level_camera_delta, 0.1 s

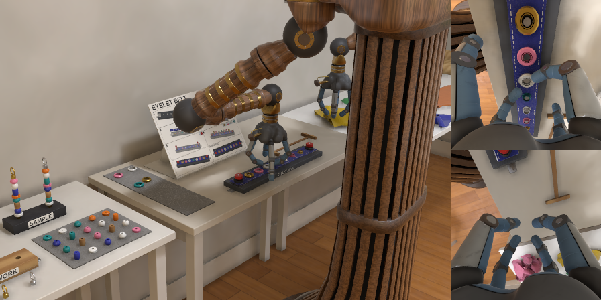R 479 796 2410, 0 100 0, 25 0 97, 42, tips 0 -31 179, 31 1 179, 0 31 179, -31 0 179. L 174 904 2078, 0 100 0, -100 0 -4, 35, tips 0 29 163, 116 0 177, 0 -26 163, -116 0 176. Base. Camera 942, 0 38 93, 100 -1 0

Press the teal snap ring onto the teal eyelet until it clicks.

R500500500500500500499t500501500i501500500m500500500r500500500 L492470494500500500511t500504500i520500489m500493500r480500489 B500500500
